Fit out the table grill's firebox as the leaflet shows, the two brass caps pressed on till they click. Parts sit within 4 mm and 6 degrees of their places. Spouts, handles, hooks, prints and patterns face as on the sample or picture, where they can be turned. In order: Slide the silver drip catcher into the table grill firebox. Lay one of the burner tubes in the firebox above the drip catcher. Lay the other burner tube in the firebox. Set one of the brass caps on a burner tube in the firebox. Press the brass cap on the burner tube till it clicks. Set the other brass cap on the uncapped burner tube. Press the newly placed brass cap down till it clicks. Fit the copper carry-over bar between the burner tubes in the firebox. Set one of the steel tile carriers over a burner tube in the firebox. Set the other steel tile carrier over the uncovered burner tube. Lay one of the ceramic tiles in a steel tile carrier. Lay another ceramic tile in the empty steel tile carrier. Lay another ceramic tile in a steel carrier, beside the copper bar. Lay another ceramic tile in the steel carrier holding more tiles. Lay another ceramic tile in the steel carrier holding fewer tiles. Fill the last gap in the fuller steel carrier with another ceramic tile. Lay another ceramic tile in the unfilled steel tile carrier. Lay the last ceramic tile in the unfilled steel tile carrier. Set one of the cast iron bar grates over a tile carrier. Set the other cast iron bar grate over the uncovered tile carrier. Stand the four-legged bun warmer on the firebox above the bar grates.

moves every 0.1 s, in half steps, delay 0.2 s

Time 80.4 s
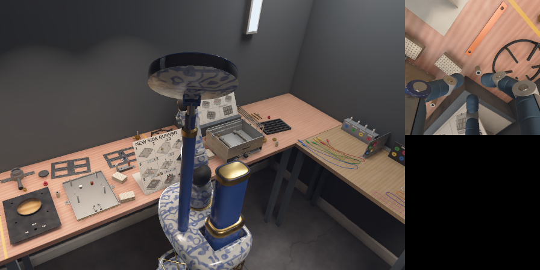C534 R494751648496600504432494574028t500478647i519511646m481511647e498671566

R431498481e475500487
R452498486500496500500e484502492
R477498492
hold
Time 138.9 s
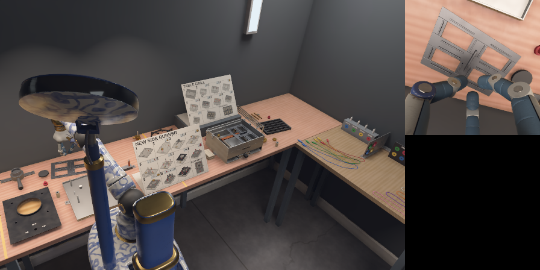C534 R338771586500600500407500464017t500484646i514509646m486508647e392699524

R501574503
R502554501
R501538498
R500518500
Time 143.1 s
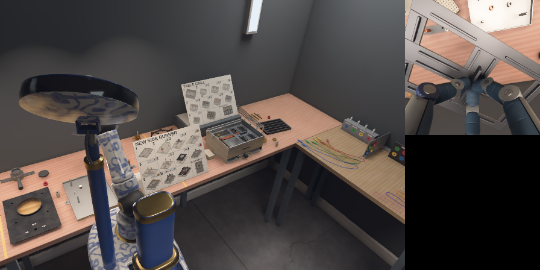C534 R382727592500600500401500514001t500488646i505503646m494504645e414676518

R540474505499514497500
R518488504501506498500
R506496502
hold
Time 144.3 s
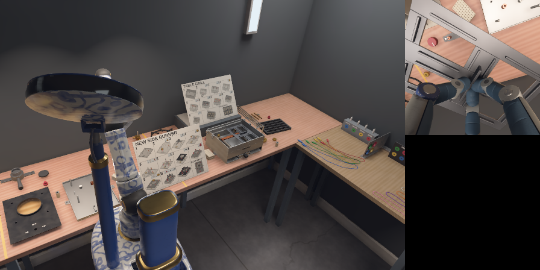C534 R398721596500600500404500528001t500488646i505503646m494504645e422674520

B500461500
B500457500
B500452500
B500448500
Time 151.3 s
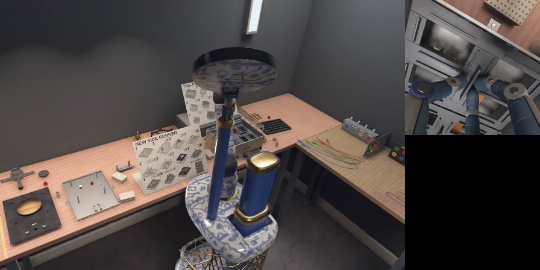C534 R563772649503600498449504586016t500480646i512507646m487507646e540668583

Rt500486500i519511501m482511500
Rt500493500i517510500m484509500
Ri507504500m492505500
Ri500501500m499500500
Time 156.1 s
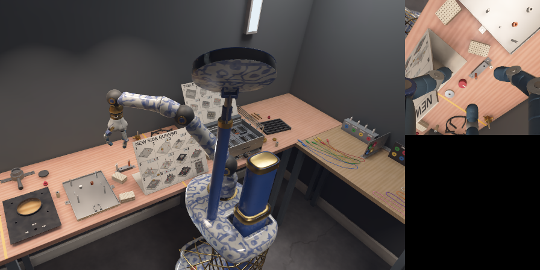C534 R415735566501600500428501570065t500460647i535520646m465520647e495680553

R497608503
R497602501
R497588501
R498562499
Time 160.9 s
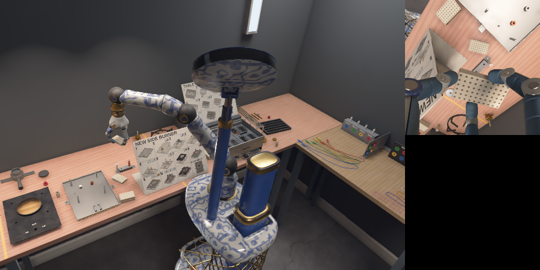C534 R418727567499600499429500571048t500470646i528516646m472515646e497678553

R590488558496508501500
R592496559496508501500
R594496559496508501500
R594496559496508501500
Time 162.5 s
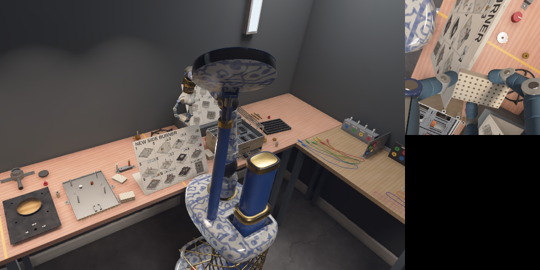C534 R498720617490599486447507585048t500470646i528516646m472515646e543659555

R590498558496508501500
R591498561497508503500
R592496559497508503500
R592498559496508501500
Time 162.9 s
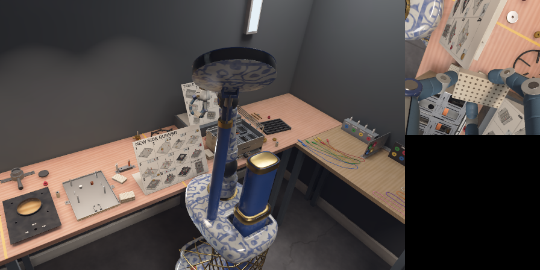C534 R518720630487598484452508587048t500470646i528516646m472515646e544660560

R590498558496508501500
R591504561497508503500t500505499i490496497m511496496e492524567
R588514557497508503500
R573542548497506501500
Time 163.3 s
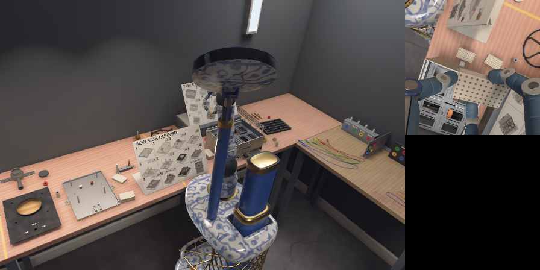C534 R538719643484597481457510590048t500470646i528516646m472515646e542663571

R555570536499506502500
R532592519
R511604506
R500602500501500498500
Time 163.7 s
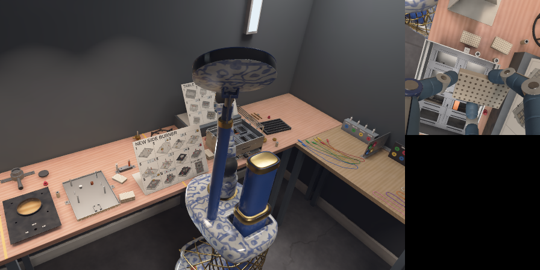C534 R552731652480596480461511592047t500470646i528516646m472515646e543668585

R498592499
R498570499
R498546499
R500522500
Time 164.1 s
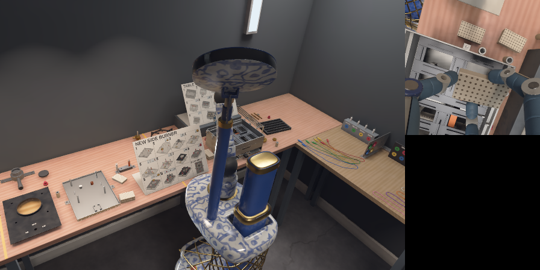C534 R553752652481596480462512592047t500470646i528516646m472515646e542671589

hold
hold
hold
hold
R498516499
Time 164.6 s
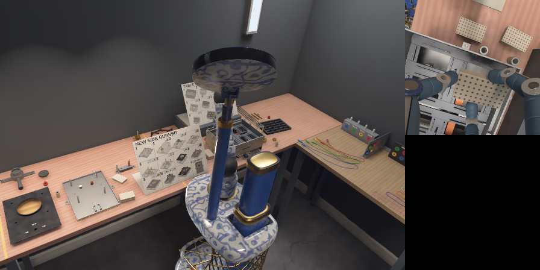C534 R553757652481596480462511592047t500470646i528516646m472515646e541672590

R496536499501502498500
R494548500
R492548497501502498500
R494540498
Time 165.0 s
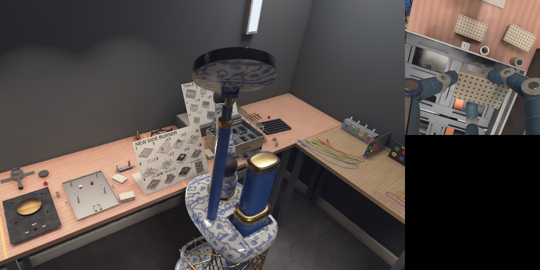C534 R552762652482596481463511592047t500470646i528516646m472515646e541672591

R496530499
R499516502503500497500
R499506502506500494500
R499500502
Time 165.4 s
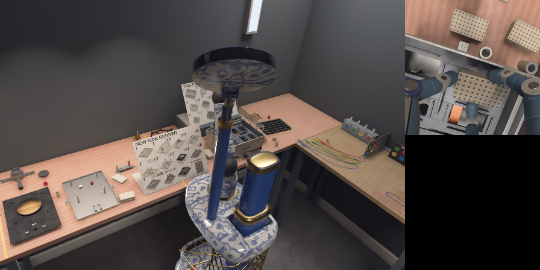C534 R551770652483597481463511592047t500470646i529516646m472515645e540674594

hold
hold
hold
R500500500t500504499i492497498m508497498
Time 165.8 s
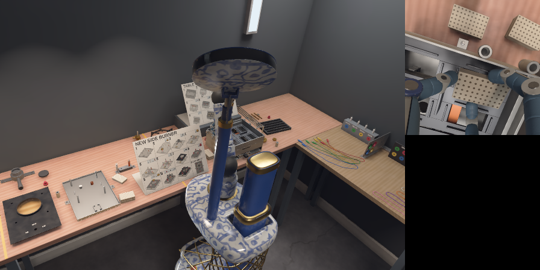C534 R551770653485597484464510593047t500470646i529516646m472515645e539674593

Rt500501500i497499500m503499500
Rt500499500i501500500m499500500
Rt500499500i501501500m499501500
Rt500498500i502501500m499501500
Rt500498500m498501500
Ri502501500
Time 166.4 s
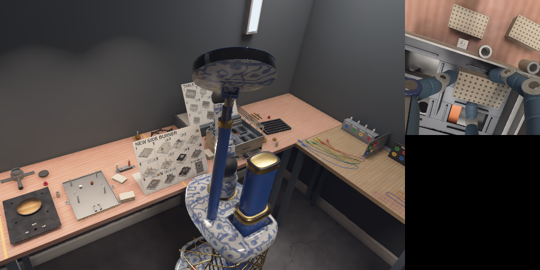C534 R551770653485597484464510593050t500468646i530516646m470516646e539674593

Rm500501500
R500496500i502502500m501500500
R503478503
R505458510501500498500t500498500e496496494
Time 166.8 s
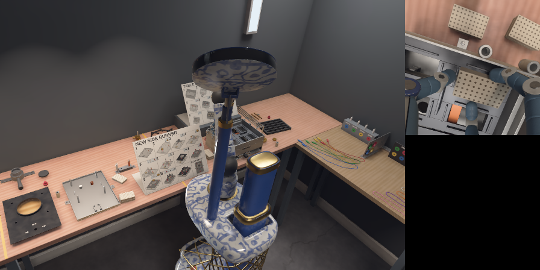C534 R551770653485597484464510593053t500466646i531516646m469517646e539674593

R499438521501498498500i500501500m499501500
R485434533503492497500t500498500
R449466538508484494500
R415506532513476492500t500499500
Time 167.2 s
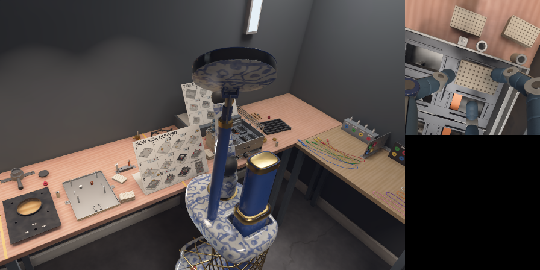C534 R552762655486598484463510592055t500465646i532518646m470517646e539673591

R401534511516472491500
R403544486516472491500m500501500
R414546469513476492500
R422544463513478494500
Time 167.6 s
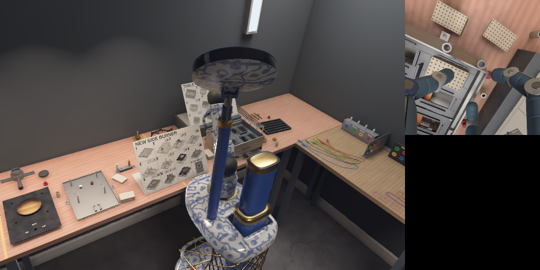C534 R536761661493599490449505586057t500463646i532519646m469517646e533673590

R441534469510484497500
R462522476505490497500
R481512487
hold
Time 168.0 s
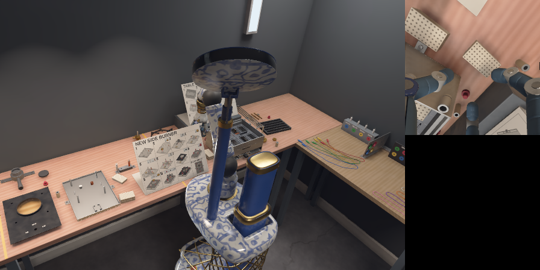C534 R520770655500600499436501577057t500463646i532519646m469518646e527671583

hold
hold
R503522499t500497500i503502500m496502500
R503544497500498500500t500496500
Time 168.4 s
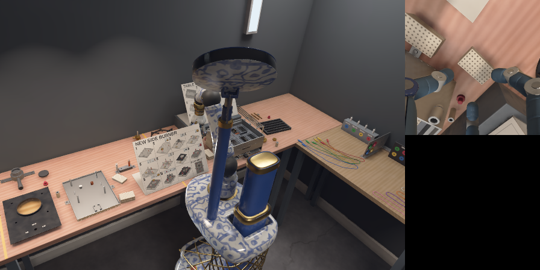C534 R518772653500600500435501576057t500463646i532519646m469518646e526671582

R502562494
R502568494e482520521
R501558496502500501500e483520520
R501542498
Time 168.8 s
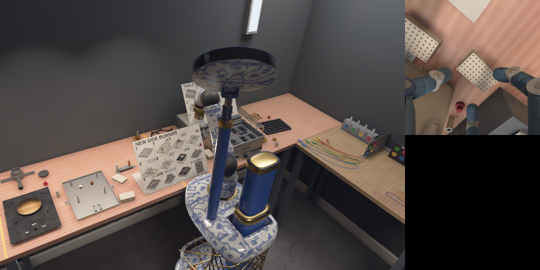C534 R518778653500600499434501575063t500460646i534520646m466520646e524673585

R501522498
hold
hold
hold
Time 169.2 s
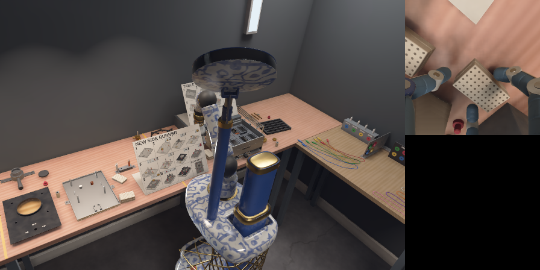C534 R518790652500600500434500575065t500460646i535520646m465520646e522676588

hold
Rt500502500i498499500m502499500
Rt500508500i493496500m507496500
Rt500502500i499499500m501500500
Rt500504499i495497499m505497499
Rt500502500i499499500m501499500
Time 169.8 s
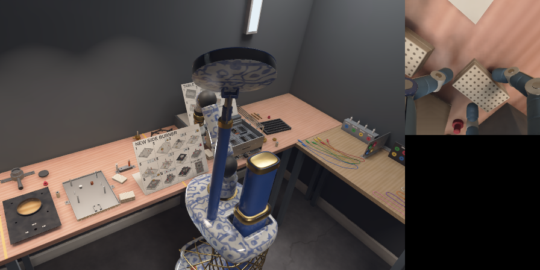C534 R518790652500600500434500575056t500464646i531518646m469518646e522676588

Rt500504501i497498501m503498501
Rt500504501i501501501m499501501
Rt500502500i500501500m500501500
Rt500502499i496498499m504498499
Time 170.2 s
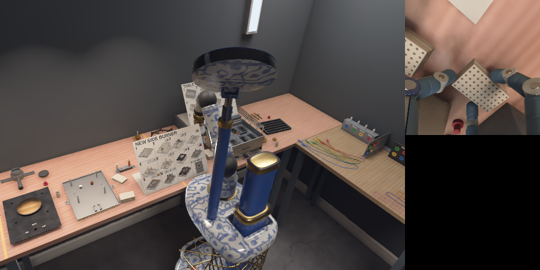C534 R518790652500600500434500575052t500467647i530517647m470517646e522676588

Rt500505498i491495497m509495497
Rt500507497i488493496m511493496
Rm510494497
R499496502t500506498i490495497m510495497
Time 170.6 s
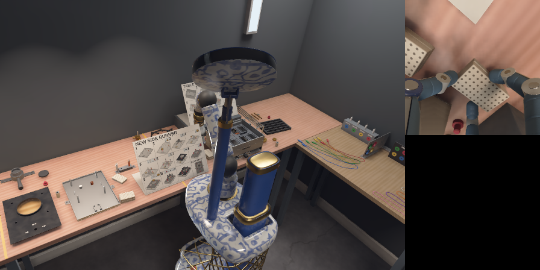C534 R518790652500600500434500575049t500470646i529516646m471516646e522676588

R499478504
R496456507
R494432511
R497412516
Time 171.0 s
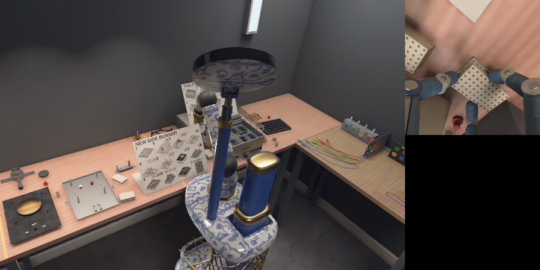C534 R518787653500600500434500575047t500470646i529516646m472516646e522675588

R513402519501500498500
R530404523501500496500
R552416528502500494500
R570432530501498492500
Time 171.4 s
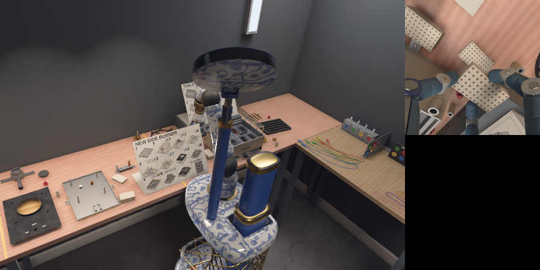C534 R519768656501600501434500575047t500470646i529516646m472516646e525671582

R583446528501498492500
R590456526503500492500
R596460528503500491500
R595462530503498491500
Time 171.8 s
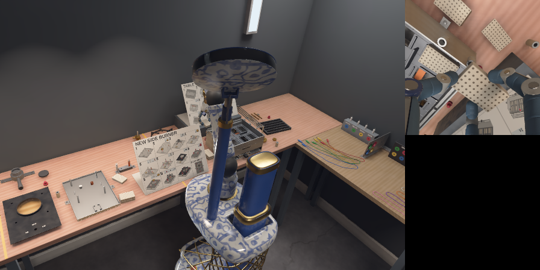C534 R535754662506600502433503575047t500470646i529516646m472516646e531669582

R593464530503498491500
R594464528504498489500
R596466528504498489500e515510524
R598470529503498491500e516514529
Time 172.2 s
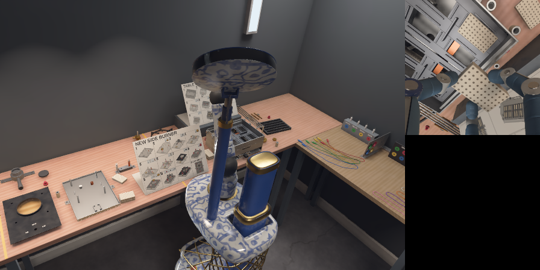C534 R556746668513599504433506574047t500470646i529516646m472516646e536670585

R598474529503500491500
R598480529503500491500i489496497m509497498
R594496528503498491500
R585520524505498491500
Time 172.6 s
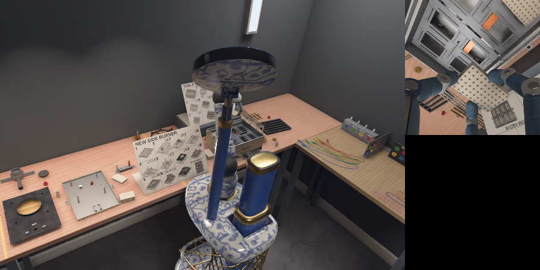C534 R578740675520598506433509573047t500470646i529516646m472516646e540673592

R556552517
R527574509501500496500m510496497
R508568503t500505499
R500546500
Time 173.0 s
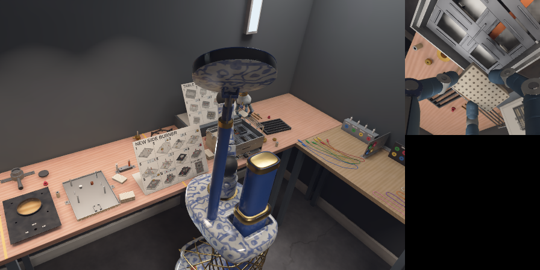C534 R593747679524597508432511573048t500470645i528516646m471516646e546678599

R498522499
hold
R498500499
hold
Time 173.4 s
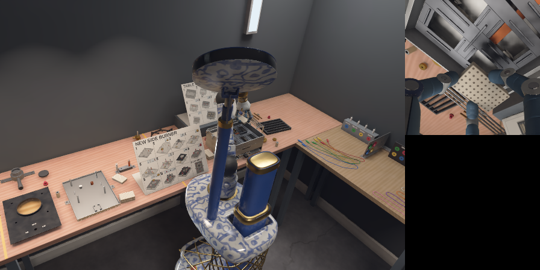C534 R594756679525597508433511573048t500471646i528516646m472516646e545679601

R500500500
R501516498502498501500
R503536499503494499500
R504548499503494499500
R504552499502496501500
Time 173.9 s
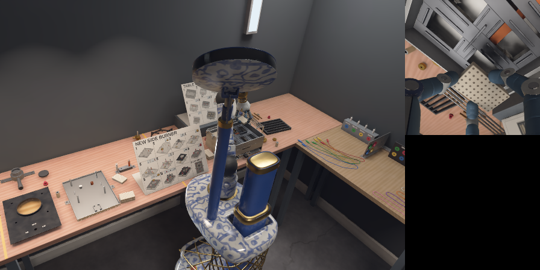C534 R594757679525597509432511573048t500471646i528516646m472516646e545679601

R504544499
R502530501
R499516502497498503500
R497506501496498507500
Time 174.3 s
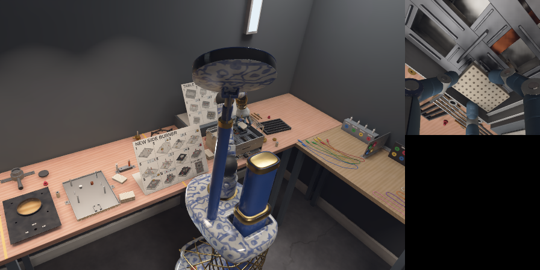C534 R595768679525596510430510571048t500471646i528516646m472516646e546681603

R497500501496500507500
hold
hold
Rt500504499i492497498m508497498
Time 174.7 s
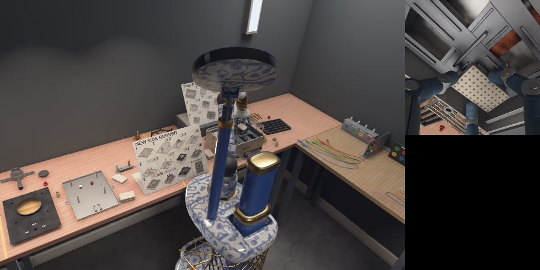C534 R595770680521597508429510570047t500470646i528516646m471516646e547683605

Rt500501499i497499499m503499499
Rt500499500i501500500m499500500
Rt500499500i501501500m499501500
Rt500498500i502501500m499501500
Rt500498500i502502500m499502500
Rt500498500i501501500m499502500
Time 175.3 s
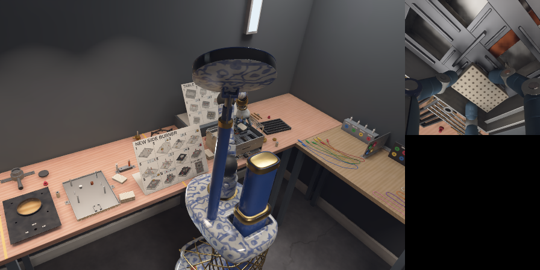C534 R594770680521597508429510570050t500469646i529517646m469516646e547683605

R500500500t500497500i501501500
R500498500t500497500m500501500
R497482497i501500500
R489460494
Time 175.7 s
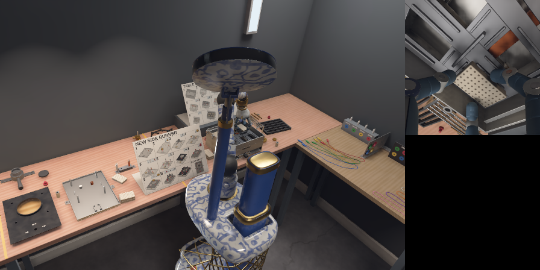C534 R594770680521597508429509570055t500466646i531518646m468518646e547683605

R473442491500504500500t500499500
R455434489499508502500
R432450483499514504500e465480471
R412474479498518506500
